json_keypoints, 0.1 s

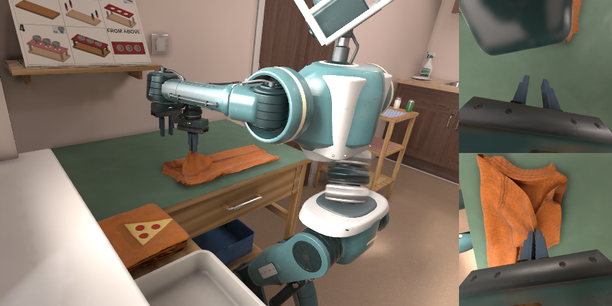R 468 161 74, -6 0 -100, 91 40 -6, 4. L 593 205 109, 0 1 -100, 0 100 1, 26. Base. Camera -413 746 516, 69 -60 -39, -63 -77 7
{"right": {"points": [475.5, 161.2, 193.4, 457.5, 156.0, 74.3, 479.0, 165.4, 72.9]}, "left": {"points": [592.8, 204.1, 228.8, 593.0, 228.3, 109.0, 593.1, 182.6, 108.5]}, "base": [0.0, 0.0, 0.000]}

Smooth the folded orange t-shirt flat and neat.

{"right": {"points": [466.9, 160.7, 198.6, 451.8, 155.9, 79.0, 475.0, 165.6, 78.3]}, "left": {"points": [591.7, 201.5, 228.8, 588.8, 225.3, 109.0, 592.1, 179.6, 108.6]}, "base": [0.1, 0.2, 0.000]}
